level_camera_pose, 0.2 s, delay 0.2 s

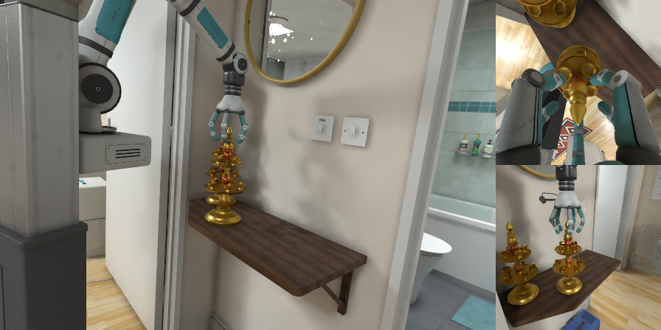R -60 78 1041, -1 100 0, 38 0 -93, 71, tips 0 -44 147, 41 -14 147, 26 35 146, -25 35 146, -41 -14 146. Base. Camera 384, 1 16 99, 100 -9 0
R485519510499600500538500407071t500500500i500500500m500500500r500500500l500500500 B500500500

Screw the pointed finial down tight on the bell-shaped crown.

R485519510499600500538500407080t500496500i504498500m503503500r497503500l495498500
